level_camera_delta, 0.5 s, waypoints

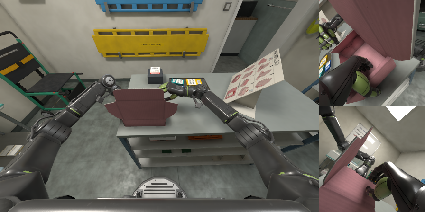R 0 413 424, -79 61 1, -61 -79 0, 21, tips 15 27 122, 21 60 123, 4 64 124, -13 63 122, -28 64 109. L -175 516 392, -7 100 -4, -97 -6 23, 68, tips 14 -5 124, 21 -88 126, 4 -88 125, -12 -89 122, -27 -91 109. Base. Head 0 49. Camera 1386, 0 75 66, 100 0 0

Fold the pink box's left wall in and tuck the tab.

R503510501500500492479t500513499i500494499m500493500r500498500l500499500 L496516498498499505503t500500500i500500500m500495503r500501500l500500501 B499500500
